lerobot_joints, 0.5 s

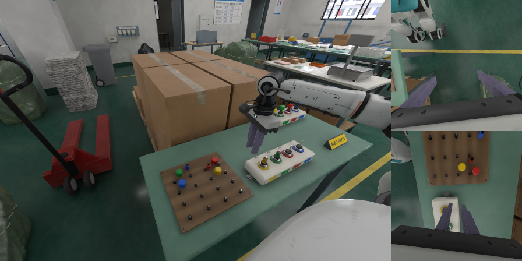R joints 68 87 -66 102 -91 92 -55, 380 -496 112, 0 0 -100, 94 -35 0, 28. L joints 141 60 -124 101 -65 97 -144, 417 342 281, 0 0 -100, 0 100 0, 128. Torso joints 352. Base. Camera 141 -50 528, 66 -46 -59, -58 -82 0
{"right_j1.pos": 67.8, "right_j2.pos": 87.1, "right_j3.pos": -66.5, "right_j4.pos": 101.7, "right_j5.pos": -91.1, "right_j6.pos": 91.6, "right_j7.pos": -55.1, "right_grip.pos": 22, "left_j1.pos": 140.8, "left_j2.pos": 59.8, "left_j3.pos": -123.6, "left_j4.pos": 101.4, "left_j5.pos": -64.8, "left_j6.pos": 97.2, "left_j7.pos": -144.1, "left_grip.pos": 100, "t1.pos": 352.0, "forward.pos": 0.0, "left.pos": 0.0, "turn_left.pos": 0.0}

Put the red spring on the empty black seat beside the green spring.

{"right_j1.pos": 70.5, "right_j2.pos": 70.5, "right_j3.pos": -71.5, "right_j4.pos": 100.4, "right_j5.pos": -96.4, "right_j6.pos": 91.1, "right_j7.pos": -60.6, "right_grip.pos": 22, "left_j1.pos": 140.8, "left_j2.pos": 59.8, "left_j3.pos": -123.6, "left_j4.pos": 101.4, "left_j5.pos": -64.7, "left_j6.pos": 97.2, "left_j7.pos": -144.1, "left_grip.pos": 100, "t1.pos": 351.5, "forward.pos": 0.0, "left.pos": 0.0, "turn_left.pos": 0.0}
